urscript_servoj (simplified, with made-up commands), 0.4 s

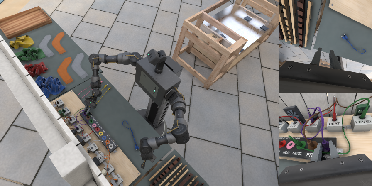R joints 72 50 -113 105 7 -39 -90, 625 -263 64, 80 24 -55, 29 -96 0, 24. L joints 125 41 -141 91 -78 40 -44, 464 428 243, -34 -6 -94, 18 -98 0, 27. Torso joints 774. Base. Camera 923 640 1745, -41 -38 -83, -77 63 9
right: servoj([1.2550, 0.8794, -1.9794, 1.8311, 0.1149, -0.6738, -1.5708])
right: rq_move(200)
left: servoj([2.1769, 0.7229, -2.4614, 1.5882, -1.3699, 0.7052, -0.7716])
left: rq_move(192)
set_torso([0.774])
set_base([0.000, 0.000, 0.0000])

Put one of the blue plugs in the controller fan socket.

right: servoj([1.2783, 0.8986, -2.0030, 1.8725, 0.1186, -0.6923, -1.5682])
right: rq_move(191)
left: servoj([2.1768, 0.7245, -2.4609, 1.5906, -1.3691, 0.7034, -0.7699])
